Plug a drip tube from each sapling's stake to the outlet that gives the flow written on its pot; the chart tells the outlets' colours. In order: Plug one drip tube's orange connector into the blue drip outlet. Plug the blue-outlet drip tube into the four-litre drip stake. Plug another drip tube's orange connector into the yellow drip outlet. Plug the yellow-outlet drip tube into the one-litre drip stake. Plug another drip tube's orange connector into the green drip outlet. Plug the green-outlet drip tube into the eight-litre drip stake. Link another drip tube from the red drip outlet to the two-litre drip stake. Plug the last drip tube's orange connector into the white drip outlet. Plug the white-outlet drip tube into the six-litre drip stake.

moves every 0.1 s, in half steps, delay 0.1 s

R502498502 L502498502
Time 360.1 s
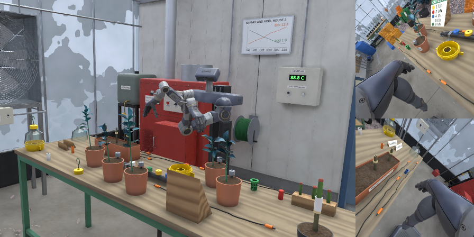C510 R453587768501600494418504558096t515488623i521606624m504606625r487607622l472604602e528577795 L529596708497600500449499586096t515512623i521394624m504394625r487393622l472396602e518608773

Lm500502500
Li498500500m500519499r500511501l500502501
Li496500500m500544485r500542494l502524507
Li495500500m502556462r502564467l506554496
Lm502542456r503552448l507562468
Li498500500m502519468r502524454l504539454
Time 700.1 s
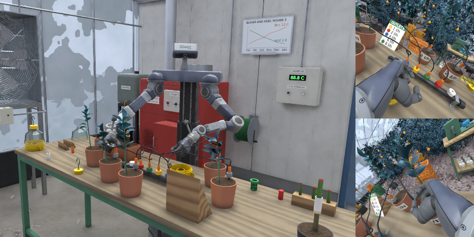C510 R420610635573532439436499423000t518540606i519553608m506545563r490543556l478542551e413583762 L493621657416554492491500600013t517473607i517433608m506457574r490460566l479461559e600591729

hold
hold
R503510505
hold
R502510502
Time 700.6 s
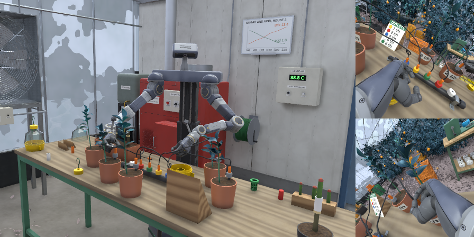C510 R419610635573532439436499423000t518540606i519553608m506545563r490543556l478542551e413583762 L493621657416554492491500600013t517473607i517433608m506457574r490460566l479461559e600591729

hold
hold
hold
hold
hold
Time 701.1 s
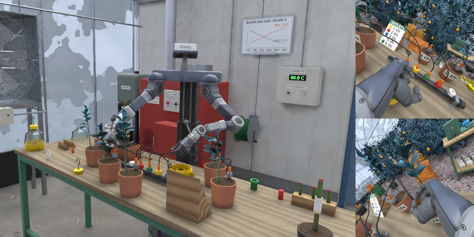C510 R419610635572532439436499423000t518540606i519553608m506545563r490543556l478542551e413582762 L493621657416554492491500600013t517473607i517433608m506457574r490460566l479461559e600591729

hold
hold
hold
hold
hold
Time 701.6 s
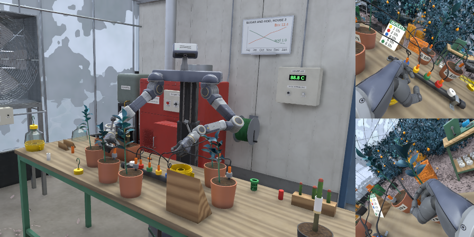C510 R419610635572532439436499423000t518540606i519553608m506545563r490543556l478542551e413582762 L493621657416554492491500600013t517473607i517433608m506457574r490460566l479461559e600591729

hold
R502512502
R500512500
R502518502
R505528507
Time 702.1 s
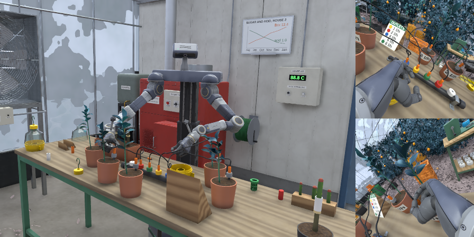C510 R418610634573532439436499423000t518540606i519553608m506545563r490543556l478542551e414582760 L493621657416554492491500600013t517473607i517433608m506457574r490460566l479461559e600591729

R507546507
R505562507
R502566509
R500562508
R496536501
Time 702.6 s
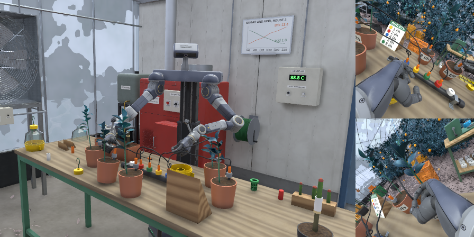C510 R420611635573530439436497423000t518540606i520553608m506545563r490543556l478542551e417583759 L494620659416554492491500600013t517473607i517433608m506457574r490460566l479461559e600591729

R491510496
R491504496
hold
hold
hold
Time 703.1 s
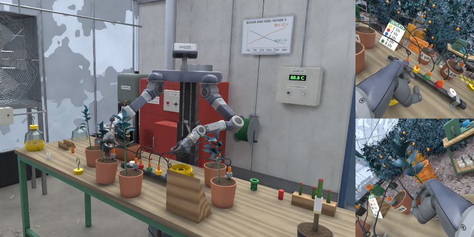C510 R418610633572533439436499423000t518540606i519553608m506545563r490543556l478542551e414582760 L493621657417555492491500600013t517473607i517433608m506457574r490460566l479461559e600591729

hold
R500504500t504523483i506477481l500500501
R497500495t502512491i503488490m500499504r500499502l501499503
Rt500497499i499505497m500498506r500498507l501497504
R504502501t500488501i499513499m500499508r500498506l501498507
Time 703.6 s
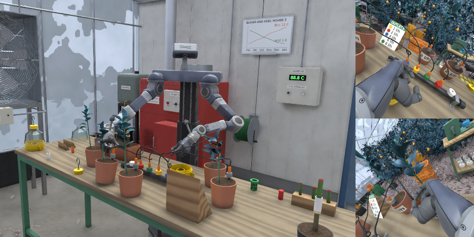C510 R417610633573533439436500423000t518540606i519554608m506544564r490542557l478541552e414581759 L493621657417555492491500600013t517473607i517433608m506457574r490460566l479461559e600591729

Rt499485502i498514500l500499503
R503500507i498512502m500500503r500500502l500500502
R496500511t500496500i499506501m500500504r500500502l500500502
R489500514l501499503
R483494521i500498499r500500502l500500502
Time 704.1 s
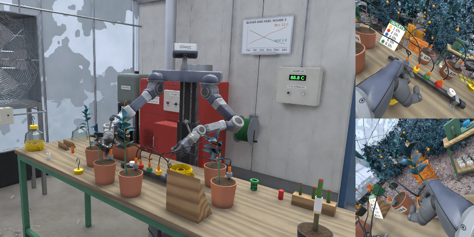C510 R416609633573533439436500423017t517526607i517573608m506543573r490541564l478539558e414581760 L493621657416554492491500600013t517473607i517433608m506457574r490460566l479461559e600591729

R478488526i500495499r500500502l501500501e478492518
R482488519i500495499
Rr500499501
R502498502i500497500
hold
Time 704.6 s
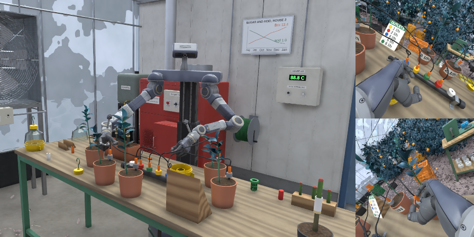C510 R413608637573533439436500423014t517527606i517568607m506543574r490540566l479539560e410580763 L493621658416554492491500600013t517473607i517433608m506457574r490460566l479461559e600591729

hold
hold
hold
hold
hold
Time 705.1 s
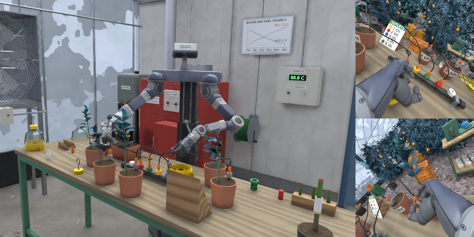C510 R413608637573533439436500423013t517527606i517567608m506543574r490540566l479539560e410580763 L493621657416554492491500600013t517473607i517433608m506457574r490460566l479461559e600591729

hold
hold
hold
hold
hold
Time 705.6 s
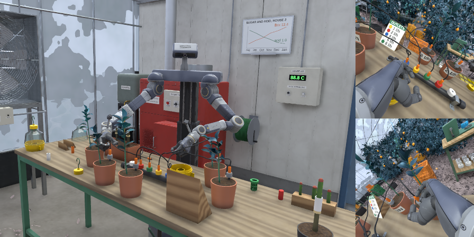C510 R413608637573533439436500423013t517527606i517567608m506543574r490540566l479539560e410580763 L493621657416554492491500600013t517473607i517433608m506457574r490460566l479461559e600591729

hold
R501498504 L501500504
R502498511 L502500511 B503501500
R503498517 L503498517 B507502500
R502498521 L502498519 B510502500
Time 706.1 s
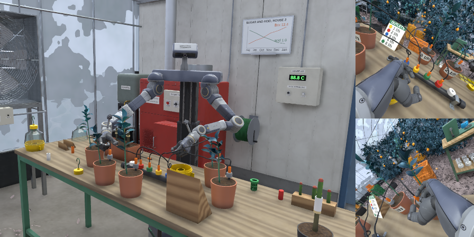C510 R413608637573532439436500423013t517527606i517567608m506543574r490540566l479539560e409581763 L493621658416554492491500600013t517473607i517433608m506457574r490460566l479461559e600592730

R503502523 L502502521 B511503500
R503500525 L501500527 B512503500
R504498529 L504498529 B513503500
R504496529 L505498527 B512503500
R503498525 L503500523 B510503500
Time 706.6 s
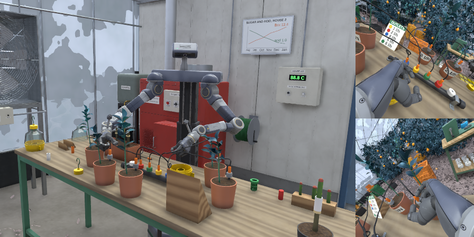C510 R413608637572533439436500423013t517527606i517567608m506543574r490540566l479539560e405583765 L493621658416554492491500600013t517473607i517433608m506457574r490460566l479461559e600595729

R502498519 L502500519 B508502500
R502498513 L501498515 B506502500
R500498508
hold
hold
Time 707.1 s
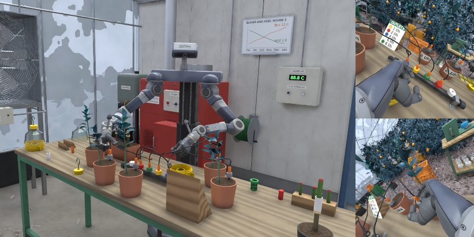C510 R413608636573533439436500423013t517527606i517567608m506543574r490540566l479539560e404584765 L493621657416554492491500600013t517473607i517433608m506457574r490460566l479461559e601596729

R502496502
hold
hold
hold
hold
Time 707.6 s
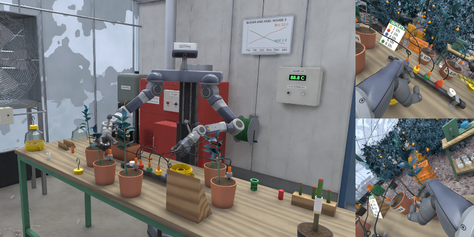C510 R413608636573533439436500423013t517527606i517567608m506543574r490540566l479539560e405584765 L493621657416554492491500600013t517473607i517433608m506457574r490460566l479461559e601595729

hold
R493502494502500502500
R485510483503498505500
R485516473506496509500
R494520470510494512500
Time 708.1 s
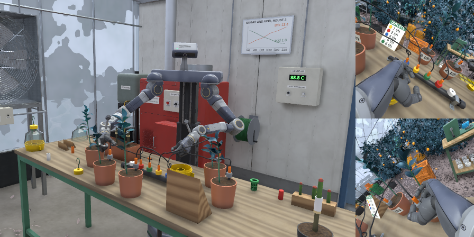C510 R410610633572537442437500422013t517527606i517567608m506543574r490540566l479539560e406582759 L493621657417554492491500600013t517473607i517433608m506457574r490460566l479461559e601595729

R505516475
R516514483503500505500
R516510491502500502500
R511504496
hold
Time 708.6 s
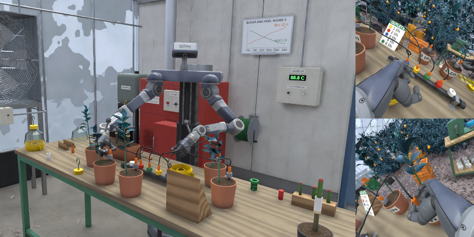C510 R413614628572542445439500421013t517527606i517567608m506543574r490540566l479539560e409580752 L493621657416554492491500600013t517473607i517433608m506457574r490460566l479461559e601595729

R502500502
hold
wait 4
R499496504
hold
hold
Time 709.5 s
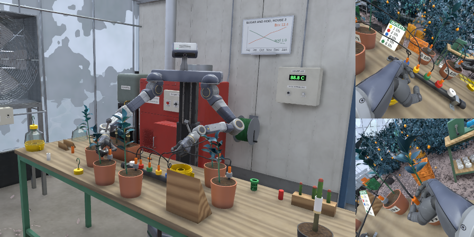C510 R413615628572542444439500421013t517527606i517567608m506543574r490540566l479539560e409580752 L493621657416554492491500600013t517473607i517433608m506457574r490460566l479461559e601595729

hold
R502500502
hold
hold
R502498500
hold
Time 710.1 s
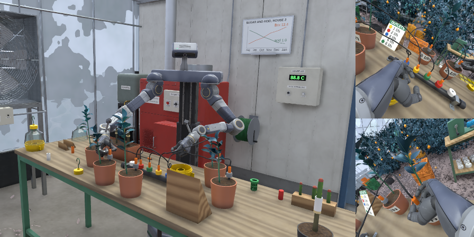C510 R413615628572542444439500421013t517527606i517567608m506543574r490540566l479539560e410580752 L493621657416554492491500600013t517473607i517433608m506457574r490460566l479461559e601595729

hold
Rt500503500i500496500
Rt500504500i501495500
hold
Rt500503500i501495500
Rt500502500i500495500
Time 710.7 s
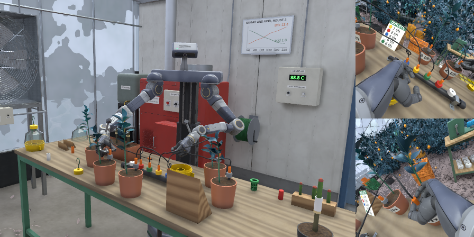C510 R413615628572542444439500421007t518530606i518562608m506543574r490540566l479539560e410580752 L493621657416554492491500600013t517473607i517433608m506457574r490460566l479461559e601595729

R501498504t500502500i500495500
Rt500503500i500501500
Rt500503500
Rt500504500i500501499
Rt500501499i500496499
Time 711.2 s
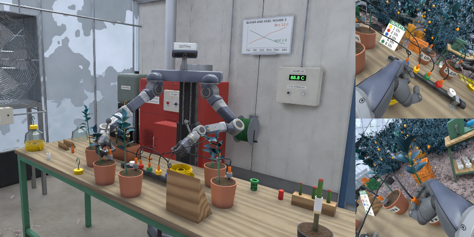C510 R413615628572542445439500421003t517534607i518561608m506543574r490540566l479539560e409580752 L493621657416554492491500600013t517473607i517433608m506457574r490460566l479461559e601595729

R502498502t501506496i502490495m500500498r500501498l500500498
Rt502512492i503484491m500500497r500500497
Rt502514491i503483490m500500497l501500497
Rt501515491m500500497r500500497
Rt501515492m500500497r500500497l501501497
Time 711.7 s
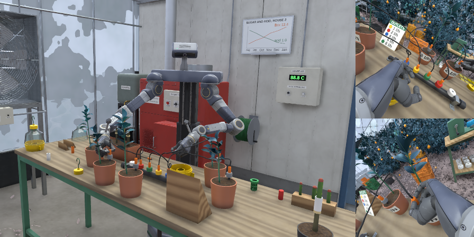C510 R413615628572542445439500421001t518535606i521559608m506543571r490540563l479539557e410580752 L493621657416554492491500600013t517473607i517433608m506457574r490460566l479461559e601595729

Rm500500497
Rm500500497r500500497l500500498
Ri501483489m500500497l500500498
R502492502
R504490503m500500497r500501497l500501498
R505490507
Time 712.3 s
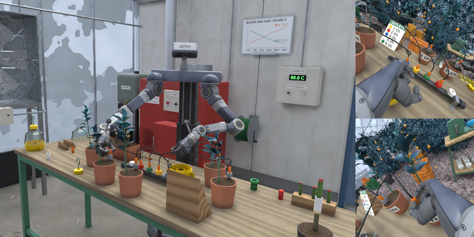C510 R413615628572542445439500421001t517536606i520559608m506543566r490540559l479540553e409580752 L493621657416554492491500600013t517473607i517433608m506457574r490460566l479461559e601596729

R506490509
R509490514t503514491i502483489m500501498r499501499l500501499
R513490519
R514492521
R516492522t504514492m500501500r500502499
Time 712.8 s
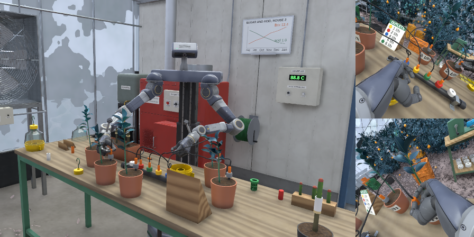C510 R414614630572542444439500421001t516536606i519560609m506544563r490542557l478542551e407581756 L493621657417555492491500600013t517473607i517433608m506457574r490460566l479461559e601595729

R516494522
R514494521e487496516
R513494519
R513494517
R512496513
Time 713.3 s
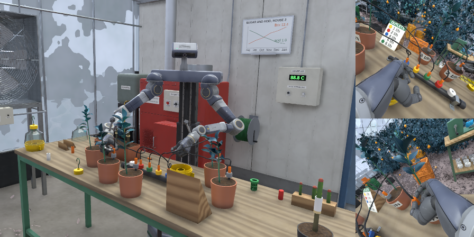C510 R417614634572542444439500421001t516536606i518560609m506545563r490543556l478542551e404582761 L493621657417555492491500600013t517473607i517433608m506457574r490460566l479461559e601596729

R508498510
R507500507
R507502507
hold
hold
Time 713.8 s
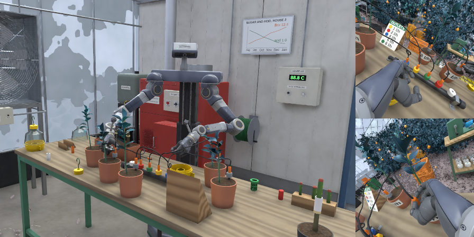C510 R418614635572542444439500421001t516536606i519560609m506545563r490543556l478542551e404582762 L493621657417554492491500600013t517473607i517433608m506457574r490460566l479461559e601596729

hold
Rt502507497i501490495
Rt500500501i500499500
R505502503t500498500i500501500
Rt500497500i500503500
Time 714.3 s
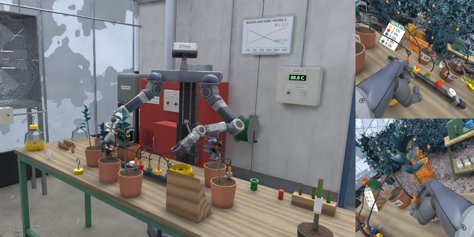C510 R418614635572542444439500421002t516536606i518561609m506545563r490543556l478542551e404582762 L493621657416554492491500600013t517473607i517433608m506457574r490460566l479461559e601596729

Rt500495501i500503499
Rt500493500i500505499m500499503r500499502l500499501
Rt501494500i500503498m500499507r500497503l500499504
Ri499501498m500498507r500499505l500499503
Rm500499507r500499503l501499505
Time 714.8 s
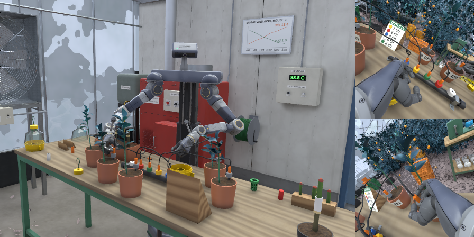C510 R418614635572542444439500421014t516528606i518570608m506544568r490541558l478541553e404582762 L493621657417555492491500600013t517473607i517433608m506457574r490460566l479461559e601596729

Ri499497498m500500505r500501505l501499504
Ri500496499r500499505l500500503
Ri500495499r500499505l500500502
Ri500494500
hold
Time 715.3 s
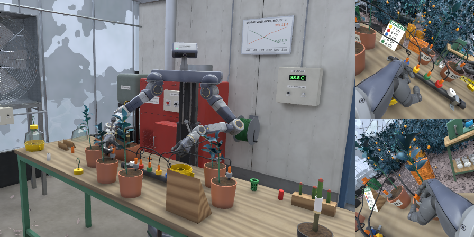C510 R418614635572542444439500421014t517527606i517570607m506544574r490540565l478540558e404582762 L493621657417555492491500600013t517473607i517433608m506457574r490460566l479461559e601596729

R505500507i500495500l501499501
R498498512
R489494516i500496499
R479488522
R482488521i500495498
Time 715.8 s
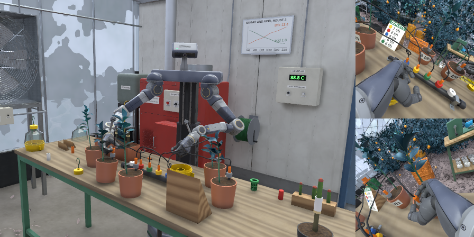C510 R416613637572542444439500421013t517528606i517568608m506544574r490540566l479539559e403582764 L493621657416554492491500600013t517473607i517433608m506457574r490460566l479461559e601596729

R493494515
R499498506i499500500
Ri499502501
Ri499503501
hold
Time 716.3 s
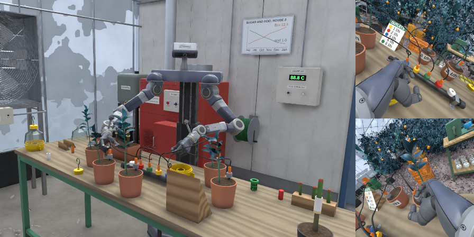C510 R414612639572542444439500421012t517528606i517565608m507544574r490540566l479539559e402581766 L493621657416554492491500600013t517473607i517433608m506457574r490460566l479461559e601596729

Ri500501500
hold
hold
hold
hold
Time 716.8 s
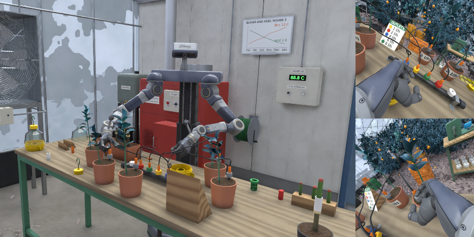C510 R414612639572542444439500421013t517528606i517567608m506544574r490540566l479539559e402581766 L493621657416554492491500600013t517473607i517433608m506457574r490460566l479461559e601596729

R483498505
R467498503
R469500481
R484506458
R507510456
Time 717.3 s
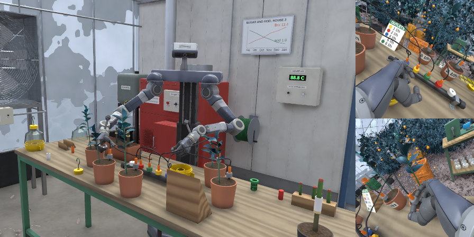C510 R408613636572542445439500421013t517528606i517567608m506544574r490540566l479539559e405581759 L493621657417555492491500600013t517473607i517433608m506457574r490460566l479461559e601596729

R525510468
R524504482
R516502493
R506500499
hold
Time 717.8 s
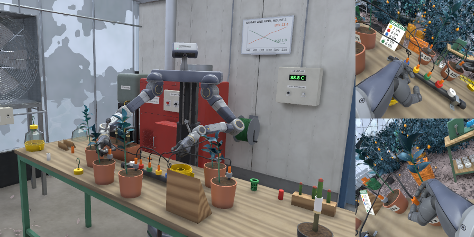C510 R412615629572542445439500421013t517528606i517567608m506544574r490540566l479539559e409581754 L493621657416554492491500600013t517473607i517433608m506457574r490460566l479461559e601596729

hold
hold
Rt501505500i501495500
hold
Ri500495500
Rt500502500i500495500
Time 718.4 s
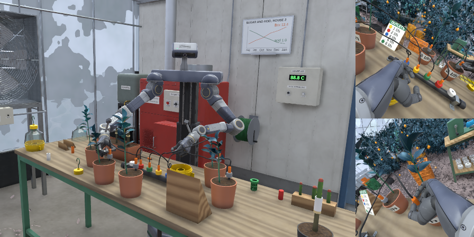C510 R412615629572542444439500421007t518531606i518562608m507544574r490540566l479539559e409581754 L493621657416554492491500600013t517473607i517433608m506457574r490460566l479461559e601596729

Ri500495500
Rt500501500i501495500
Rt500503500i500500499
Rt500502500i500501499
Rt501506497i502492496m500500499r500500498l500500499
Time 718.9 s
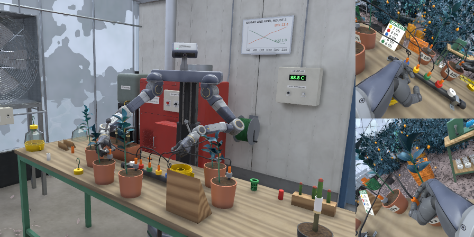C510 R412615629572542445439500421003t518534606i518560608m507544574r490540566l479539559e409581754 L493621657416554492491500600013t517473607i517433608m506457574r490460566l479461559e601596729

Rt501513492i503484491m500500497r500500497l500500498
Rt502519488i504479486l501500497
Rm500500497r500500497
Rt502519488i503479486m500500497r500500497l501501497
Rm500500497r500500497
Rm500500497r500500497l500500498
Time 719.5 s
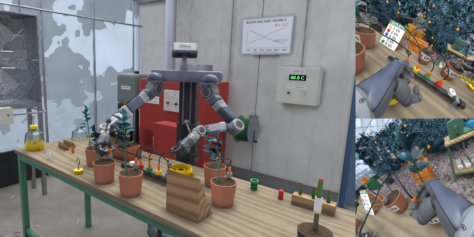C510 R412615629572542444439500421001t517535606i519559608m507544569r490540562l479539555e409581754 L493621657416554492491500600013t517473607i517433608m506457574r490460566l479461559e601596729

Rm500500497r500500497l500500498
hold
R502496502m500500497r500501497l500501498
R502492502
R503486505e490486500
R503482505t503519487m500501498r499501499l500501499e487484502
